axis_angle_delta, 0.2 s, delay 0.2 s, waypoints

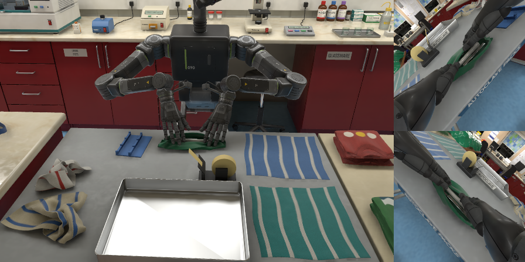R 513 -73 807, -2 7 -100, 95 32 0, 28, tips 56 104 74, 26 140 101, 4 153 101, -18 145 97, -40 123 85. L 501 85 796, -2 -7 -100, -95 30 0, 30, tips 56 -104 74, 27 -144 97, 5 -155 101, -18 -144 98, -40 -123 85. Base. Camera 1700 85 1520, -86 -5 -51, -6 100 0

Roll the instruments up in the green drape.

right position: 1.6 0.1 -1.2; rotation: 0.94 -0.05 -0.34 0.1; gripper: 2.8; thumb: -0.1 0.0 0.0; index: 0.0 0.3 -0.4; middle: 0.0 0.0 0.1; ring: 0.0 0.0 0.0; little: 0.0 -0.1 0.1
left position: 1.6 -0.1 -0.4; rotation: 0.95 -0.26 0.14 0.4; gripper: 2.9; thumb: 0.0 0.0 0.0; index: 0.1 0.0 0.0; middle: -0.1 0.1 0.2; ring: 0.0 0.0 0.0
base: 0.1 0.0 0.0
